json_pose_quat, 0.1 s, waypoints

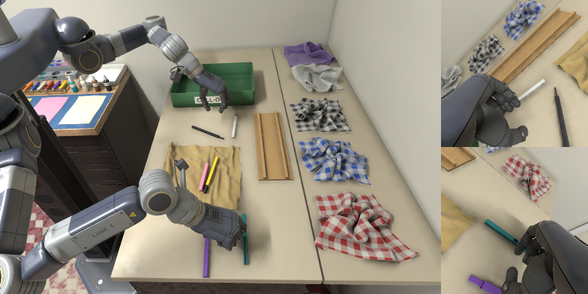R 556 -316 24, -1 0 -100, 100 2 -1, 11, tips 18 29 106, 18 65 108, 6 43 74, -10 40 66, -21 39 59. L 514 137 77, -1 0 -100, -99 14 1, 31, tips 15 -24 125, 21 -69 125, 4 -70 125, -12 -70 121, -28 -72 109. Base. Camera 602 -637 641, -7 71 -70, 100 4 -7
{"right": {"position": [0.556, -0.316, 0.024], "rotation": [0.005, -0.701, -0.713, 0.002], "gripper": 0.011, "thumb": [0.018, 0.029, 0.106], "index": [0.018, 0.065, 0.108], "middle": [0.006, 0.043, 0.074], "ring": [-0.010, 0.040, 0.066], "little": [-0.021, 0.039, 0.059]}, "left": {"position": [0.514, 0.137, 0.077], "rotation": [0.002, 0.654, -0.756, -0.003], "gripper": 0.031, "thumb": [0.015, -0.024, 0.125], "index": [0.021, -0.069, 0.125], "middle": [0.004, -0.070, 0.125], "ring": [-0.012, -0.070, 0.121], "little": [-0.028, -0.072, 0.109]}, "base": [0.000, 0.000, 0.000]}

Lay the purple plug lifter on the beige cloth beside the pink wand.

{"right": {"position": [0.553, -0.317, 0.025], "rotation": [0.003, -0.702, -0.712, 0.002], "gripper": 0.010, "thumb": [0.017, 0.028, 0.106], "index": [0.018, 0.064, 0.108], "middle": [0.006, 0.044, 0.074], "little": [-0.021, 0.039, 0.058]}, "left": {"rotation": [0.000, 0.651, -0.759, -0.001], "thumb": [0.015, -0.024, 0.124], "index": [0.021, -0.070, 0.125], "ring": [-0.012, -0.069, 0.121], "little": [-0.028, -0.071, 0.109]}}
